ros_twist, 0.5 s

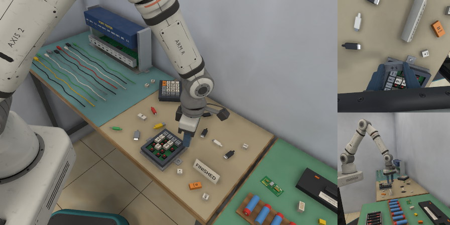R 235 -452 897, 0 0 -100, -97 25 0, 35. Base. Camera -259 -408 1479, 72 3 -69, 9 -100 4

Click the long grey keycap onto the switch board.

twist: {linear: {x: -0.020, y: 0.089, z: -0.033}, angular: {x: 0.00, y: -0.01, z: -0.72}}
gripper: {position: 0.032}
cmd_vel: {linear: {x: 0.000, y: 0.000}, angular: {z: 0.000}}
